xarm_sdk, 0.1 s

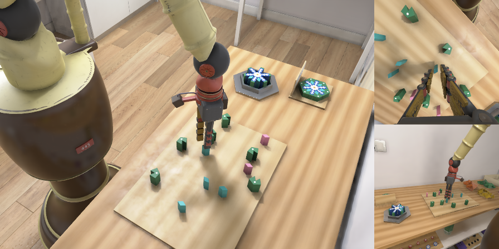R 486 245 79, 0 1 -100, -84 55 1, 22. Camera 855 -209 773, -47 48 -74, 71 70 1
arm.set_servo_cartesian([486.2, 244.5, 78.8, 179.6, 0.3, -123.3])
arm.set_gripper_position(139)

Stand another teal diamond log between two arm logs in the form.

arm.set_servo_cartesian([486.4, 244.0, 77.3, 179.9, 0.1, -123.2])
